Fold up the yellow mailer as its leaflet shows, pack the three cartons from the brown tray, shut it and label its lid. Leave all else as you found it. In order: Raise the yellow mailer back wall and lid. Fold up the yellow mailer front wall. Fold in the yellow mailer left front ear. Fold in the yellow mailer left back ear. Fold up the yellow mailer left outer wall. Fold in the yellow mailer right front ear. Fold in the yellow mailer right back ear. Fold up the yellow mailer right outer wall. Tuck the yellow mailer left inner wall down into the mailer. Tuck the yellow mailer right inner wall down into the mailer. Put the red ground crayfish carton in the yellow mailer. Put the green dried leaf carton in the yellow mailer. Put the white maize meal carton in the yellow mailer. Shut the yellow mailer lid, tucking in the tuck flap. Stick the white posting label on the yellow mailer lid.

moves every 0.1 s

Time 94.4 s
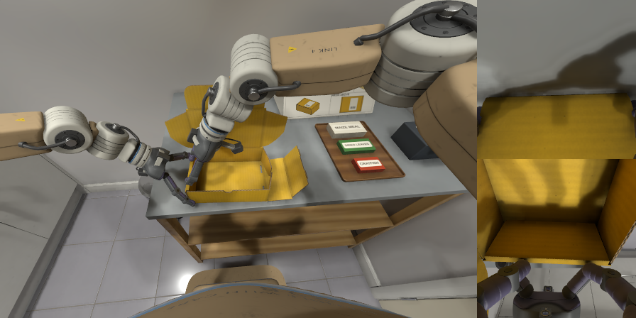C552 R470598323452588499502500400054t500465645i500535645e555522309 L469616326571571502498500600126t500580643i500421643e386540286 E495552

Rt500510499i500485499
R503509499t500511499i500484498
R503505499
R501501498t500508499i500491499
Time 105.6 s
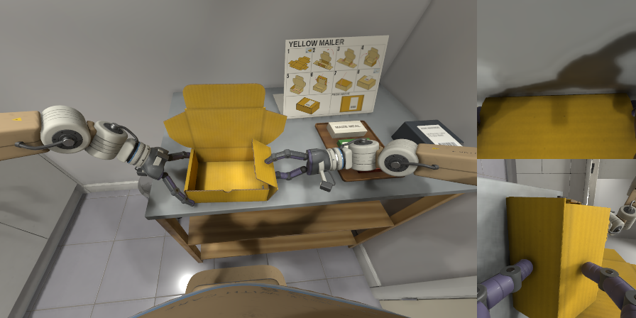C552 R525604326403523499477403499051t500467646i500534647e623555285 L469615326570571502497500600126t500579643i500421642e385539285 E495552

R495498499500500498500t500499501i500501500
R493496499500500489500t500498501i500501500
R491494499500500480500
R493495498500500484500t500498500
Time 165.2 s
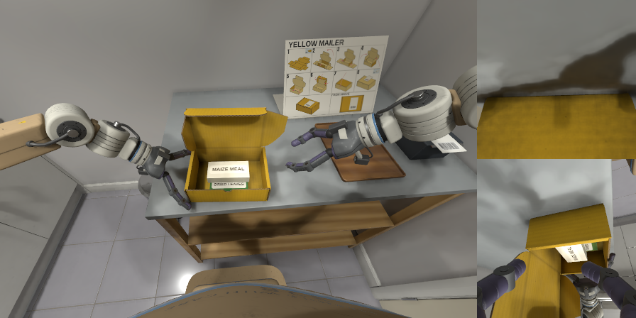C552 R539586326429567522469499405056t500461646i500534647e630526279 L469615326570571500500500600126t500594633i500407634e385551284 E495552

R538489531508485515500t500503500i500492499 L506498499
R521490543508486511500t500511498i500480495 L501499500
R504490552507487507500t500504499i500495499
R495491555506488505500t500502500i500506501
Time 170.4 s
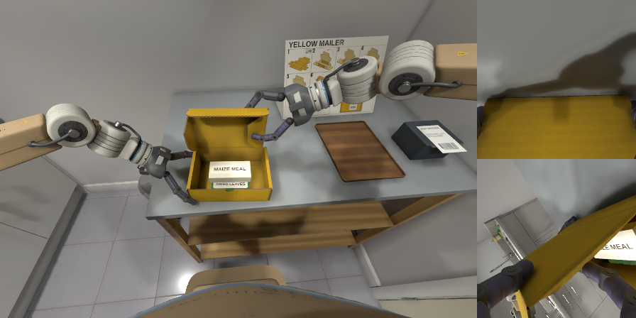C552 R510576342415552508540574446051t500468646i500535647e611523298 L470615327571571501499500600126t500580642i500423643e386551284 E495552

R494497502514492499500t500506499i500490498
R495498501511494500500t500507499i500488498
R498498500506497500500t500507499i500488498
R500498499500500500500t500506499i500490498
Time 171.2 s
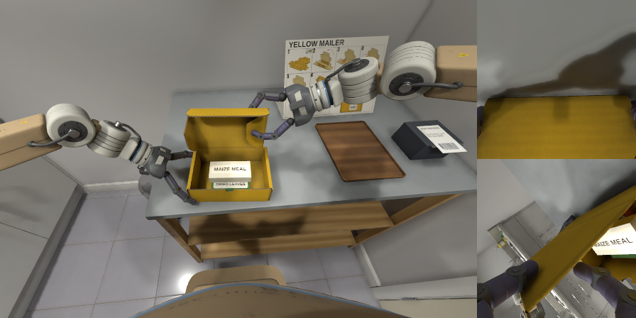C552 R512577342415552508533565431035t500474645i500525646e612525297 L470615327571571501499500600126t500580642i500423643e386551284 E495552

R512504497474516502500i500500501
R513504498472517503500t500500501
R520507498465521503500e511510493
R527508499462523504500i500501500e515507490
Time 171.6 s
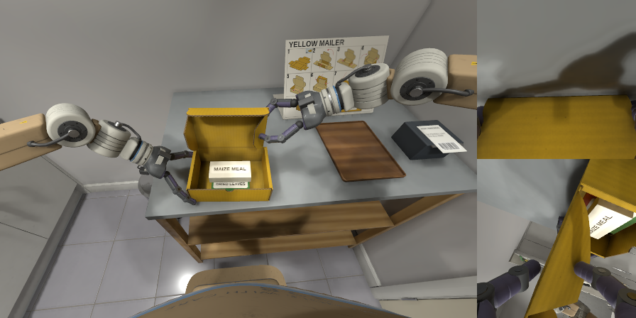C552 R519580342415552508506526403035t500475646i500526647e616528294 L470615326571571501499500600126t500580642i500423643e386551284 E495552

R526504499483511502500t500493500i500506500e513502490
R521495501507496499500e509497492
R513481501510494499500i500504500e505492494 Le503500504
R506471501500500501500t500498500
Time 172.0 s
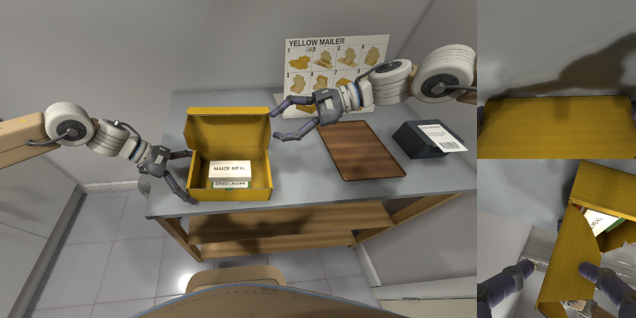C552 R527575342414551509504524403046t500468646i500531647e621527290 L470615326570571500499500600126t500580642i500423643e386551284 E495552

R505469501487510507500
R506478501475518512500
R507481501469521515500
R507482502468520515500
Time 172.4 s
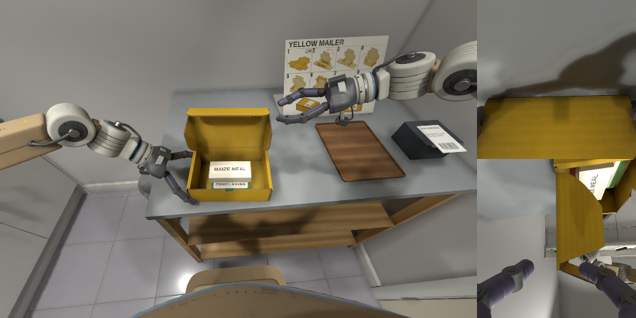C552 R529566343410540515478487403047t500468646i500531647e626529285 L470615327571571500499500600126t500580642i500423643e386551284 E495552

R506484502470517515500
R505487501475513513500
R503492500485508508500
hold
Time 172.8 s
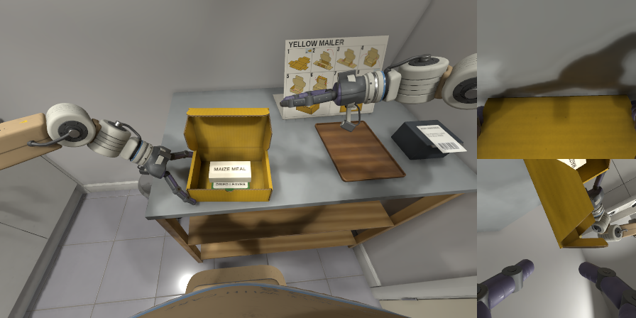C552 R531562344407531519468456416047t500468646i500531647e629533282 L470615327571571500499500600126t500580642i500423643e386551284 E495552

hold
hold
R477501497497501501500
R455503495492504502500e481501524
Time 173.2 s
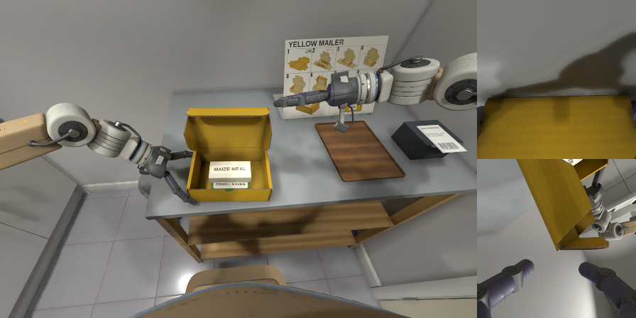C552 R525563344407531519467453418047t500468646i500532647e627534283 L470615327570571500499500600126t500580642i500423643e386551284 E495552

R448505494487505503500
R453506493484506503500
R469507492484506503500
R484507490487504502500
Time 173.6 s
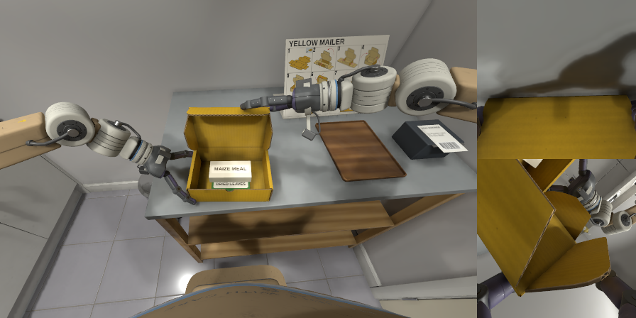C552 R509565341407531520464435434047t500468646i500532647e619535292 L470615326571571500499500600126t500580642i500423643e386550284 E495552

R494506484499498496500
R498505479512492489500
R499508474521486484500
R498513472525483482500
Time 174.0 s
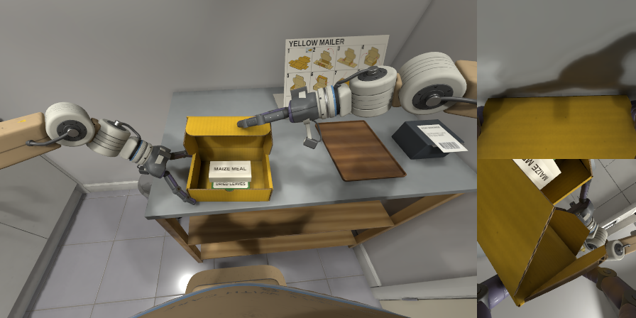C552 R507569333411543515464455418048t500468646i500532647e618532293 L470615326571571500499500600126t500580642i500423643e386550284 E495552

R496518474525480482500e487482508
R495522477524479481500e483480511
R493525481524476480500
R492526484525474480500
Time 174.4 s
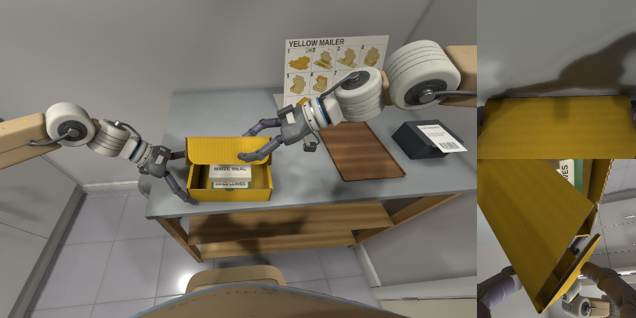C552 R505580324422563506488495401049t500467646i500533647e612524297 L470615327571571500499500600126t500580642i500423643e386550284 E495552

R491524489525473481500i500498500
R490522493523473484500
R492517494519477490500
R495513493515483496500i500497500
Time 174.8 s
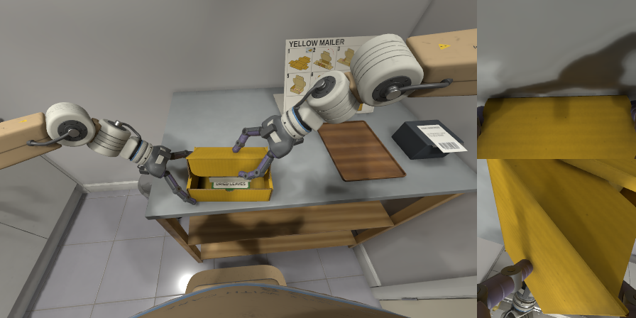C552 R503589321434575502525525406050t500467646i500534647e600519303 L470615327571571500499500600126t500580642i500423643e386550284 E495552

R497511492511489499500i500496499
R498510492506494500500i500495499
R499508492500499500500t500502500
R500506492495502501500i500494499
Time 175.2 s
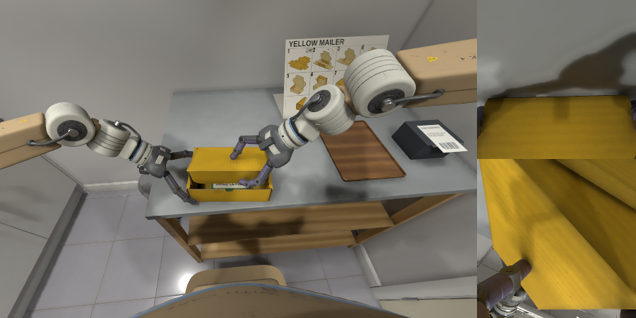C552 R502593318435576503532530410052t500465646i500534647e599521304 L470615326571571500499500600126t500580642i500423643e386550284 E495552

R500504488489502505500
R500504485482500508500t500505500e509516499
R500504488476500505500i500494499
R499505493473502501500t500507499
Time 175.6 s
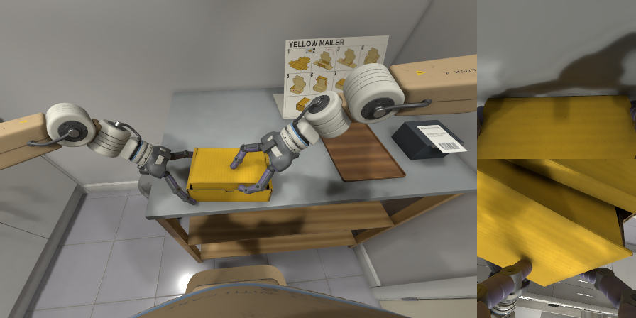C552 R502595313430569484529508405045t500467647i500529646e601526304 L470615326571571500500500600126t500580642i500423643e386551284 E495552

R499506496476504500500i500501500
R500507498482504501500i500503501
R500506498488503501500 Lt500471508i500543508
R500504498493501500500 Lt500472508i500542508
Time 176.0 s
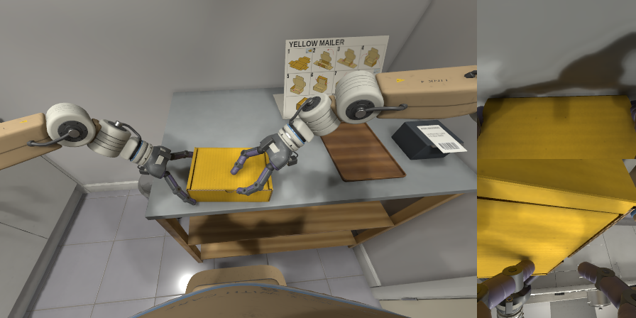C552 R502598313428564472525487404045t500469646i500531647e600532305 L470615326571571500500500600126t500580642i500423643e386551284 E495552

Ri500501500
R500499498 Lt500470508i500545507
R501492498t500501500
R500484498t500500501
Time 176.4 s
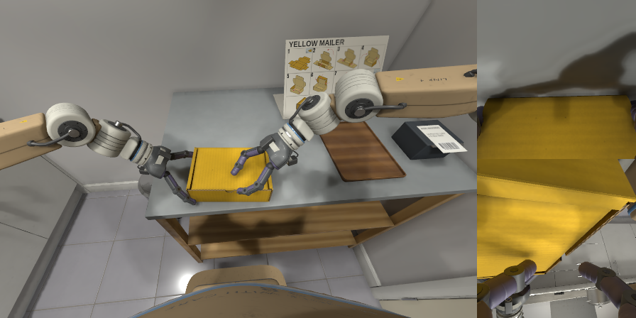C552 R502596313428564471525485404044t500471646i500531647e599532305 L470615326571571500500500600126t500580642i500423643e386551284 E495552

R500476499t500498500
R500473499t500497500
R500481499
Lt500471508i500542508
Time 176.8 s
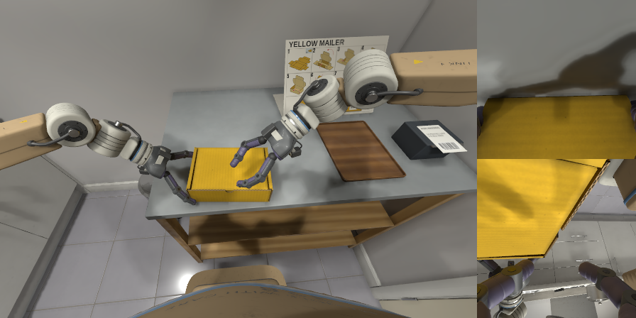C552 R502588312428564471525485404047t500468646i500531647e601527304 L470615326571571500500500600126t500580642i500423643e386551284 E495552

hold
Lt500473508i500541508
R503499500500501500500t500506500i500494500 Lt500470508i500544508
R514498505499507496500t500502500i500496499
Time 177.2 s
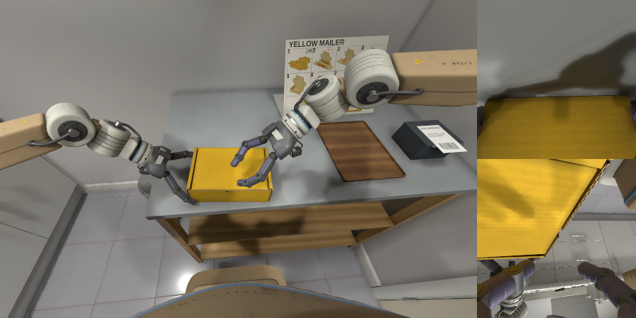C552 R503588313428564472523484404042t500471646i500529647e601527304 L470615326571571500500500600126t500580642i500423643e386551284 E495552

R529497511497515492500t500511498i500483496
R547497519495525489500t500505500i500495500 L502499497500498500500
R561498525494532488500i500497501e541488472 L504499495500496500500
R568497528494537489500t500500501i500499501 L508499491500493500500
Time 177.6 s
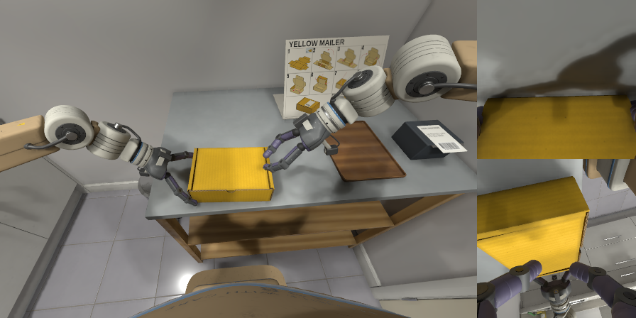C552 R524588323432573495482477404029t500476646i500522646e614523295 L471615325570571503496500600126t500580642i500422643e385551283 E495552

R568497528495539492500t500512496i500482494 L511500489500489500500
R566498527496538496500t500502500i500500501 L514500487500486500500t500472508i500542508
R569498529497539498500t500506499i500492498 L516500487500485500500t500471508i500543508
R568498528498539502500t500495502i500509503e529510461 L517500487500485500500
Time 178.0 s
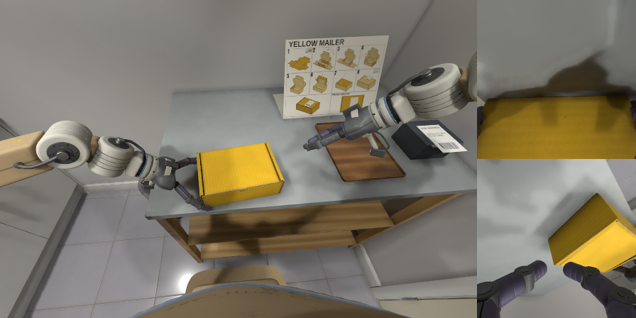C552 R552587335441577526434473430014t500483645i500514645e630525279 L476615321568571517477500597126t500580642i500422643e383555280 E495552

R568499527499540506500e526512459 L517500488500484500500
R569499524501539509500 L519500489500484500500
R569499518502538512500 L519500490500484500500
R571499505503537516500i500501500 L520500492500484500500t500472508i500542508
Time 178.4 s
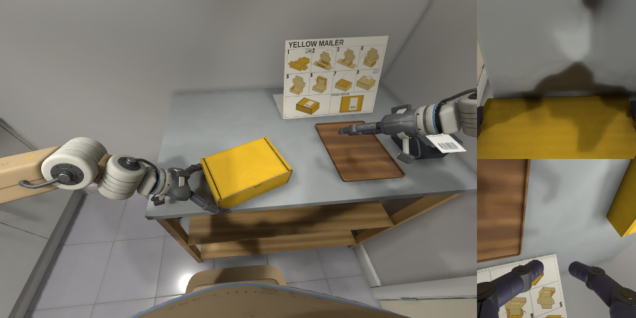C552 R581587345453568557412460475026t500478646i500521647e640532260 L483615318563571532455500589126t500580642i500422643e385559281 E495552

R571499492505535519500 L519500492500484500500
R571499483506533522500e506526427 L520500493500484500500t500473508i500541508
R569499480507531524500e497527431 L520500494500485500500t500471508i500543508
R568500479509528526500e490526438 L519501497500485500500t500470509i500545508
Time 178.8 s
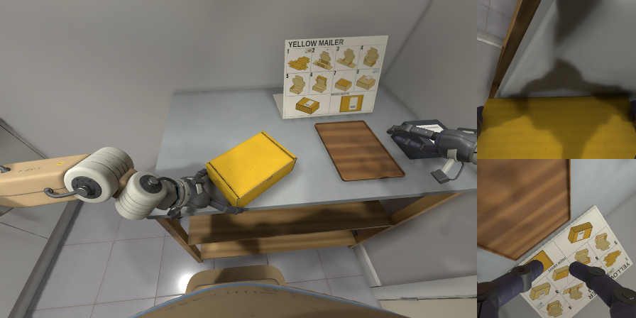C552 R612587339467548581427433510026t500478646i500521647e642543230 L491615316554571545436500577126t500580642i500422643e395563287 E495552

R567499476510524527500e485525446 L519501498500485500500
R568500470511521529500e481527452 L516500498500487500500
R567500466512519530500e479530462 L512500499500491500500
R564500466513516530500 L506500500500495500500
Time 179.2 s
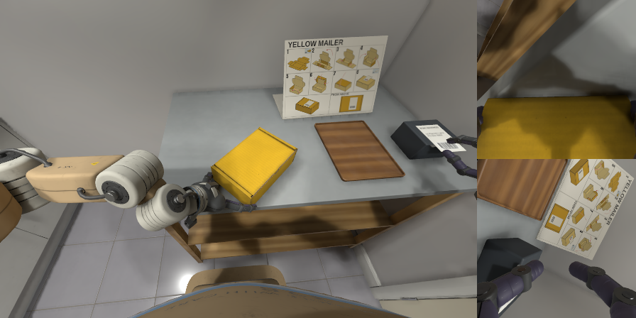C552 R641587327479522595466407514026t500478646i500521647e634555210 L497615316547571553425500566126t500581642i500423643e408564293 E495552

R560500468513513530500
R550500473512509525500
R535499480509505518500
R519498489505503510500
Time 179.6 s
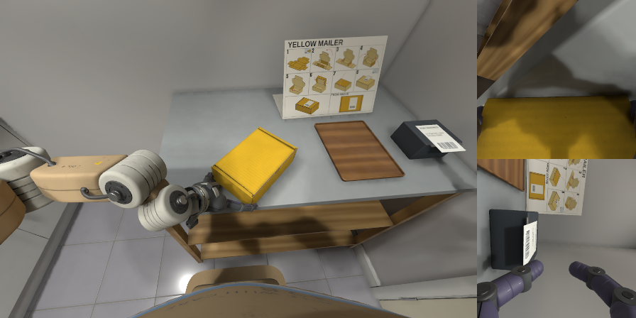C552 R660587317486501599499400501026t500478646i500521647e629565207 L497615316546571554424500565126t500581642i500423643e410564293 E495552

R506498496502501503500
hold
hold
L500500499
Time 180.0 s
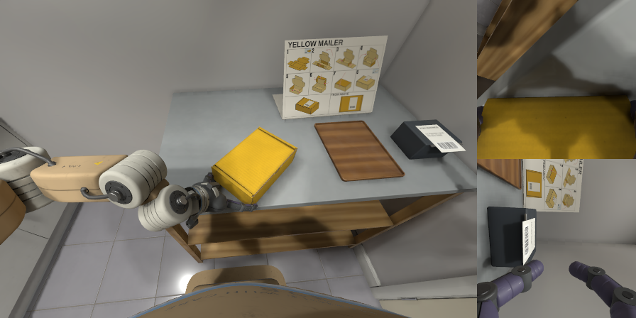C552 R661587317486500599500400500026t500478646i500521647e628566207 L497615316546571554424500565126t500581642i500423643e410564293 E495552

hold
R499498500
R499497500
hold
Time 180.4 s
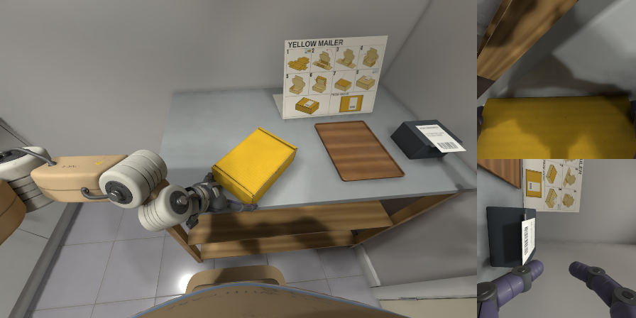C552 R661586317487500599500400500026t500478646i500521647e629566207 L497615316546571554424500565126t500581642i500423643e410564293 E495552

hold
hold
R499503503 L500500499500501500500t500485506i500522507
R499509508500499500500 L499500499500502500500t500499500i500500501
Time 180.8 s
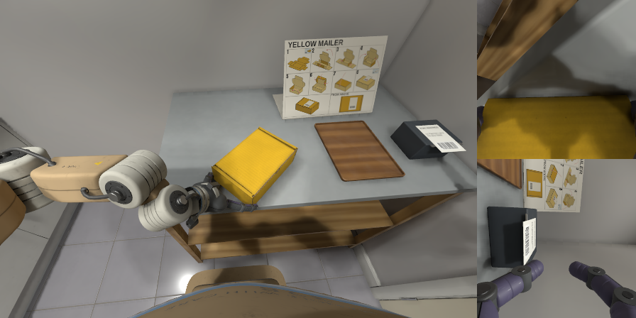C552 R661588318486500599500400500026t500478646i500521647e629567208 L497615316547571553425500566126t500581642i500422643e410564293 E495552

R498515514 L498499499t500502499i500498500
R498519518500499500500 L498499498t500504498i500497500
R498521520500499500500 L496498496t500509494i500491495
R497519522500499500500e501515529 L495496494t500515487i500484487
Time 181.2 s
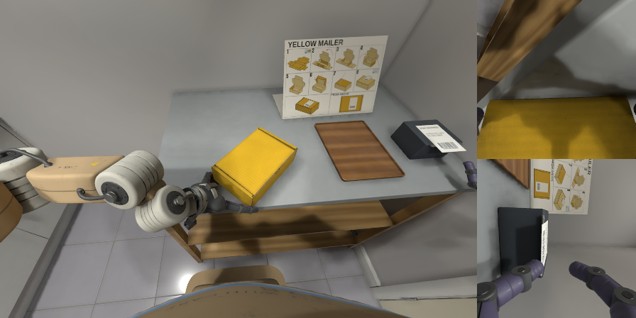C552 R661597326484499599500400499026t500478646i500521647e630571217 L496615315547571553425500566126t500589637i500414640e409564293 E495552

R496513524e499515529 L494485493t500508493i500488491e506482509
R495507526499499500500e499511527 L494473493t500502498i500494495e513462517
R495503522e500508523 L496464497i500500499e518443521
R496500516e499506517 L499459501i500501500e519433517
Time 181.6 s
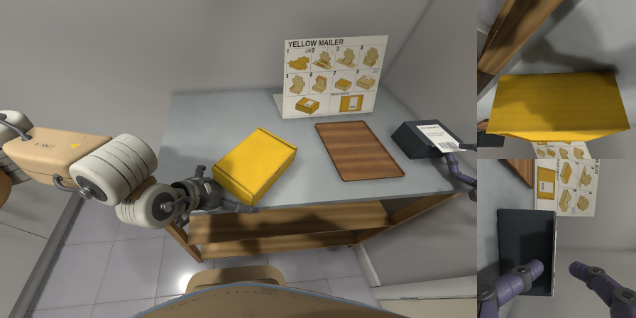C552 R659600336483500599500400500026t500478646i500521647e630576228 L495603313548570553425501567126t500594633i500408634e412550298 E495552

R497498508e499503510 L501460502e516433509
L501465501e511441504
L501479500500500501500i500499499e508465500
hold
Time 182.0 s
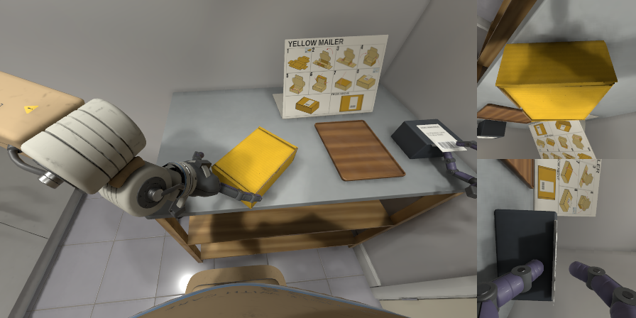C552 R659600338483500599500400500026t500478646i500521647e629578230 L495592314547571553425500567126t500594633i500408635e417527300 E495552

L499498500
Li500498499
Rt500504500i500495500 Lt500496504i500504504
L499497501
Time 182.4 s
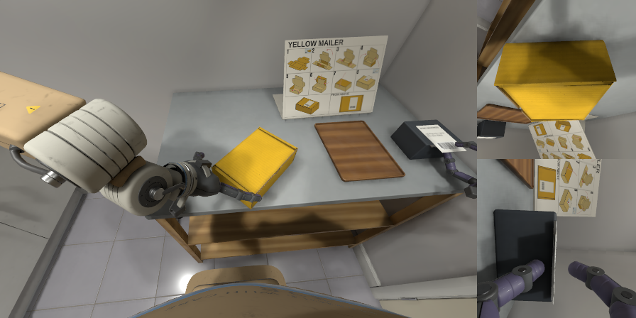C552 R659600338483500599500400500022t500480646i500519647e629577230 L495592314547571553425500567126t500592635i500409636e417527300 E495552

Rt500504500i500495500 L499495504500499500500t500495504i500506504
Rt500504500i500495500 L499492507501498500500t500493505i500507505
Rt500504500i500495500 L499490508501498500500t500493504i500506504
Rt500504500i500495500 L498490509501498500500t500494504i500505504
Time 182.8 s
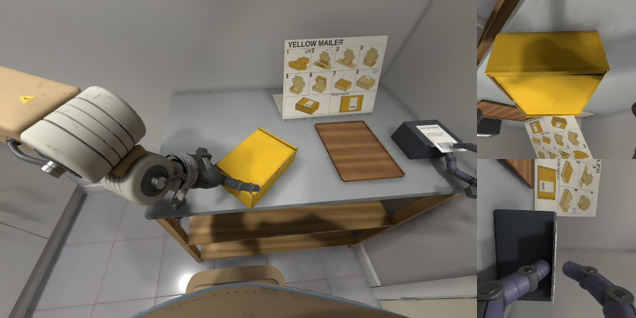C552 R659600338483500599500400500011t500485646i500513647e629577230 L495589318546570555424499565126t500584640i500417641e416526300 E495552

Rt500504500i500495500 L498490510502497500500t500495503i500506504
Rt500504500i500495500 L498490509i500507503
Rt500504500i500495500 L498490509501498500500t500497502i500508504
Rt500504500i500495500 L498490510501497500500t500497502i500506503
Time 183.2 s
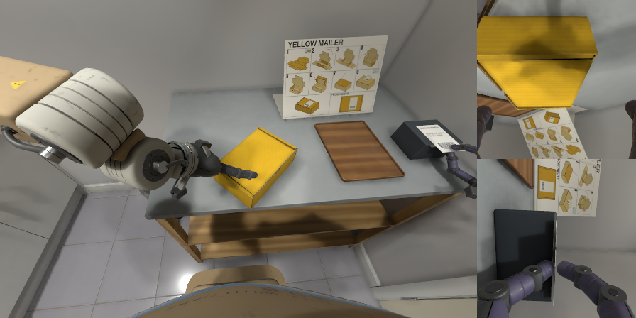C552 R659600338483500599500400500001t500490646i500507647e629577230 L495586322544569557422498562126t500579643i500424646e416523299 E495552

Rt500504500i500496500 L498490510502497500500t500497502
Rt500504500 L498490510502498500500t500496502i500504501
Rt500509496i500485493 L498490509502498500500t500495502i500505500
R499495498t500518490i500471482 L498490509501498499500t500495501
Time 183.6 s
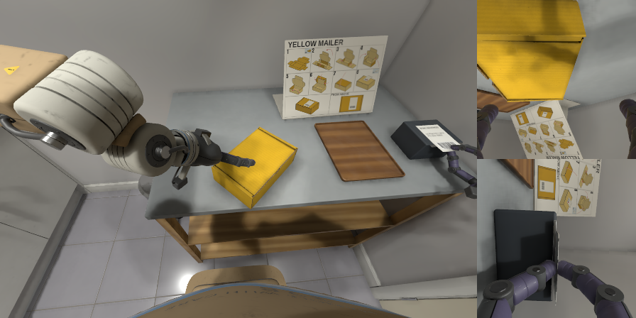C552 R659600338483500599500400500000t500493646i500506647e629577230 L494582327541568560420497559126t500574646i500430647e416521299 E495552

R500492497t500525483i500462471 L498490509501498499500t500495500i500504499
R500488494i500463473 L498492508501498500500t500495500i500504500
R500484490t500525484i500462472 L498494505502498500500t500496500i500505500
R500480488t500524485i500463473 L499496501501499500500t500496500i500505500
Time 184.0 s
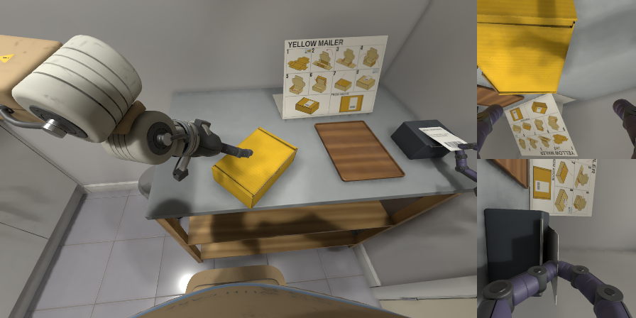C552 R659595335483500599500400500000t500495645i500505646e630576227 L494579330540567562418496557115t500568646i500436647e415520299 E495552

R500476487 Lt500496500i500505500
R500474485 L499499499t500497500i500505500
R500473483 Lt500497500i500505500
R500476484 Lt500497500i500505500
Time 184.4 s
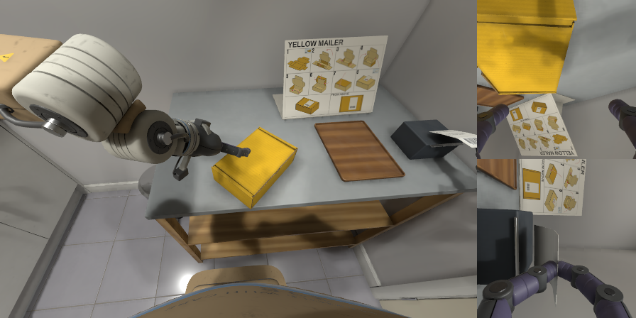C552 R660585329484501599500400501000t500495645i500505646e630573219 L494579330540567562418496557105t500563646i500442647e415520299 E495552

R500479486 Lt500496500i500505500
R500488492 Lt500496500i500505500
R499494497 Lt500496500i500505500
Lt500497500i500505500
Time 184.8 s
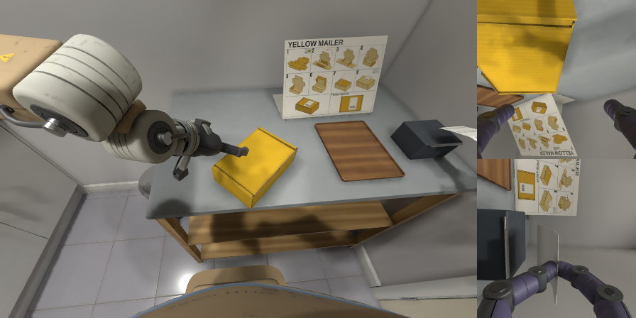C552 R660581327483500599500400500000t500495645i500505646e630571216 L494579331540567562418496557094t500558646i500448647e415520299 E495552

Lt500497500i500505500
Lt500496500i500505500
Lt500496500i500505500
Lt500496500i500505500
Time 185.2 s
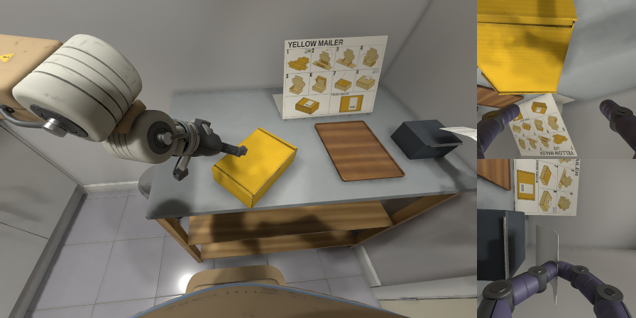C552 R660581327483500599500400500000t500495645i500505646e630571216 L494579330540567562418496557083t500554646i500454647e415520299 E495552

Lt500496500i500505500
Lt500496500i500505500
Lt500496500i500505500
Lt500496500i500505500
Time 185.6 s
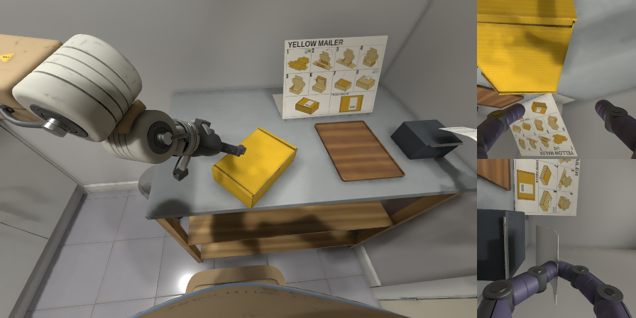C552 R660581327483500599500400500000t500495645i500505646e630571216 L494579330540567562418496557073t500549646i500459647e415520299 E495552

Lt500496500i500505500
Lt500496500i500505500
Lt500496500i500505500
Lt500496500i500505500
